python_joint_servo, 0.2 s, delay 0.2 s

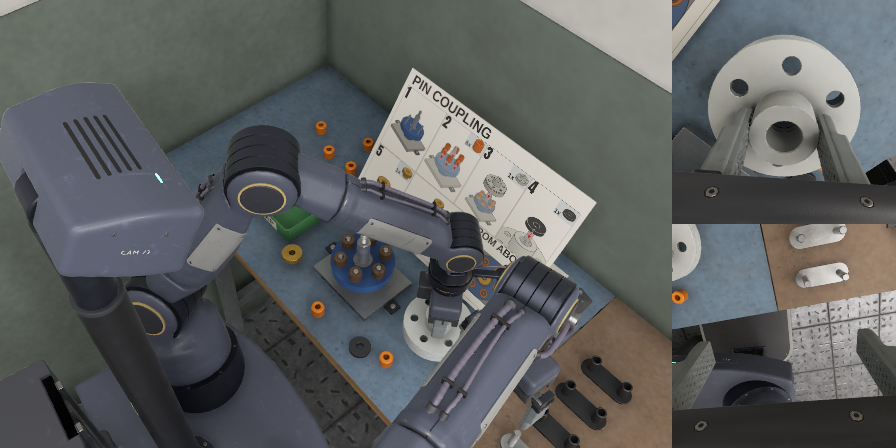R joints -10 -2 5 98 -19 89 17, 352 -231 276, 0 0 -100, 0 -100 0, 110. L joints -51 46 -22 88 -1 59 -10, 438 -46 88, 0 0 -100, -69 -72 0, 48. Torso joints 487. Base. Camera -32 -420 1133, 34 49 -80, 82 -57 0
right.servo_j([-0.177, -0.029, 0.091, 1.710, -0.335, 1.558, 0.290])
right.gripper.move(0.110)
left.servo_j([-0.889, 0.806, -0.392, 1.542, -0.014, 1.032, -0.175])
left.gripper.move(0.048)
torso.move(0.487)
base.move(0.000, 0.000, 0.000)

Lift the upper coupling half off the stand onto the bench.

right.servo_j([-0.177, -0.029, 0.091, 1.714, -0.334, 1.555, 0.289])
left.servo_j([-0.874, 0.880, -0.391, 1.566, 0.010, 0.932, -0.214])
left.gripper.move(0.034)
torso.move(0.488)
